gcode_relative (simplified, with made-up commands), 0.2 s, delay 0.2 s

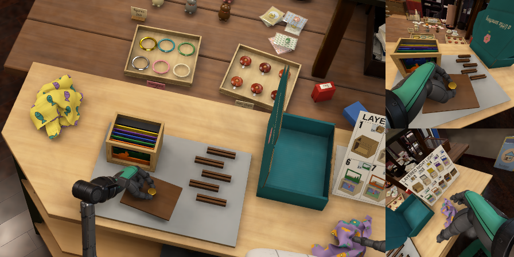R 418 -142 299, 42 63 -65, 62 -73 -31, 96, tips 15 -12 123, 21 106 124, 4 106 125, -13 107 122, -28 104 102. L 364 450 98, 19 -68 -70, -96 -28 2, 8, tips 14 -30 124, 16 -63 126, 6 -44 68, -9 -40 61, -21 -40 55. Base. Camera -384 110 1694, 52 17 -84, 43 -90 9

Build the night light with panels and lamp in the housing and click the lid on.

T2 G91 G1 X14.9 Y12.0 Z35.1 A-0.2 B-0.3 C1.3 S0.0
T2 M100 (middle) 0.0 0.0 -1.7
T2 M100 (ring) -0.9 -1.0 -1.5
T2 M100 (little) -0.6 0.1 -2.1
